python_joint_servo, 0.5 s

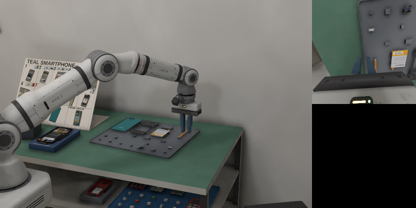R joints 34 59 51 0 70 -30, 660 -403 862, 0 0 -100, 6 100 0, 16. Torso joints 432. Base. Camera -952 -996 1539, 87 39 -31, 41 -91 -1
arm.servo_j([0.592, 1.031, 0.885, 0.000, 1.229, -0.531])
arm.gripper.move(0.016)
torso.move(0.432)
base.move(0.000, 0.000, 0.000)

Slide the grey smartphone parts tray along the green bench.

arm.servo_j([0.589, 1.072, 0.874, 0.000, 1.195, -0.529])
